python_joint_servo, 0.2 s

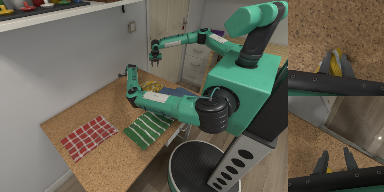R joints 94 35 -103 76 83 -80 94, 731 -279 904, 13 -16 -98, -78 -62 0, 37. L joints 72 3 -78 48 57 -84 82, 768 37 795, 16 12 -98, 61 -79 0, 24. Torso joints 596. Base. Camera 24 658 1555, 51 -55 -66, -76 -65 -4
right.servo_j([1.633, 0.615, -1.798, 1.330, 1.453, -1.403, 1.636])
right.gripper.move(0.037)
left.servo_j([1.252, 0.059, -1.353, 0.845, 1.000, -1.473, 1.434])
left.gripper.move(0.024)
torso.move(0.596)
base.move(0.000, 0.000, 0.000)

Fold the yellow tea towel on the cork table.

right.servo_j([1.633, 0.614, -1.797, 1.329, 1.453, -1.403, 1.635])
left.servo_j([1.248, 0.058, -1.356, 0.841, 0.999, -1.469, 1.433])
left.gripper.move(0.023)
